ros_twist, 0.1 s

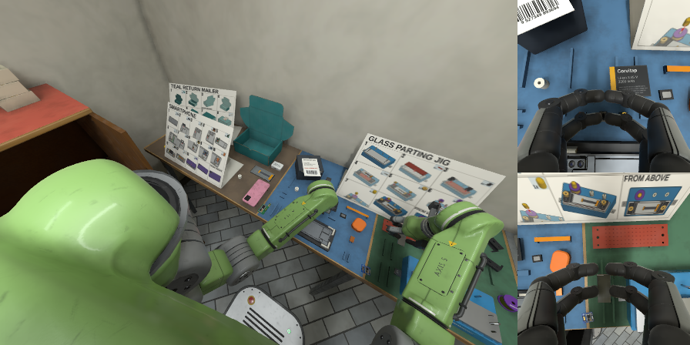R 553 -254 110, 34 -3 -94, -1 -100 3, 8, tips 18 -14 129, 18 10 128, -18 15 131, -18 -15 131. L 567 36 34, 49 0 -87, 0 -100 0, 0, tips 18 7 130, 18 -6 130, -18 -9 131, -18 9 131. Base. Camera 98 41 698, 54 35 -76, 54 -84 0

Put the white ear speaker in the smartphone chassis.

right_twist: {linear: {x: 0.000, y: 0.000, z: 0.000}, angular: {x: 0.00, y: 0.00, z: 0.00}}
right_gripper: {position: 0.007}
right_thumb: {thumb_x: 0.000, thumb_y: 0.000, thumb_z: 0.000}
right_index: {index_x: 0.000, index_y: 0.000, index_z: 0.000}
right_middle: {middle_x: 0.000, middle_y: 0.000, middle_z: 0.000}
right_ring: {ring_x: 0.000, ring_y: 0.000, ring_z: 0.000}
left_twist: {linear: {x: 0.000, y: 0.000, z: 0.000}, angular: {x: 0.00, y: 0.00, z: 0.00}}
left_gripper: {position: 0.000}
left_thumb: {thumb_x: 0.000, thumb_y: 0.000, thumb_z: 0.000}
left_index: {index_x: 0.000, index_y: 0.000, index_z: 0.000}
left_middle: {middle_x: 0.000, middle_y: 0.000, middle_z: 0.000}
left_ring: {ring_x: 0.000, ring_y: 0.000, ring_z: 0.000}
cmd_vel: {linear: {x: 0.000, y: 0.000}, angular: {z: 0.00}}
